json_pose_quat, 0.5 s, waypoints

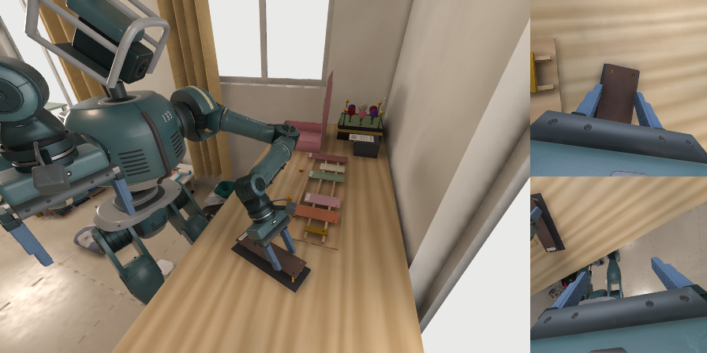R 321 -241 304, 0 0 -100, 0 -100 0, 110. L 497 56 48, 51 -4 -86, -8 -100 1, 57. Base. Camera 699 -300 563, -49 68 -54, 82 57 -3
{"right": {"position": [0.321, -0.241, 0.304], "rotation": [0.000, -1.000, 0.000, 0.000], "gripper": 0.110}, "left": {"position": [0.497, 0.056, 0.048], "rotation": [0.013, 0.964, -0.036, 0.263], "gripper": 0.057}, "base": [0.000, 0.000, 0.000]}

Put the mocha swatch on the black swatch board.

{"left": {"position": [0.498, 0.056, 0.045], "rotation": [0.009, 0.965, -0.037, 0.261], "gripper": 0.051}}
